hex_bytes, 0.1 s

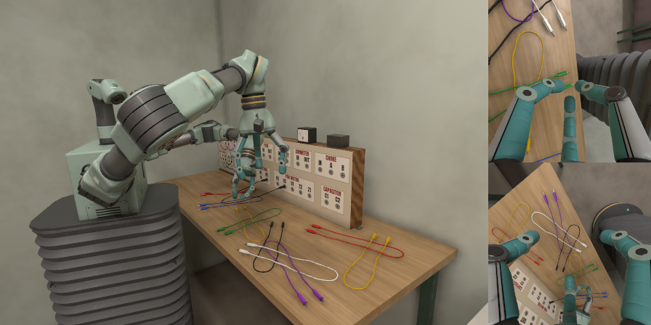R 32 180 658, 6 100 -3, -88 7 48, 96, tips 0 -56 147, 49 28 147, -49 28 147. L -47 367 978, -30 82 -49, -43 -57 -70, 19, tips 0 18 147, 15 -8 147, -15 -8 147. Base. Camera 1330, -1 24 97, 100 6 0

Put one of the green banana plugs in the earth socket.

8008008008008008005368008008008008008008008008007FD7CB8467C376F8B7DE8800800800800800800800800800800800800
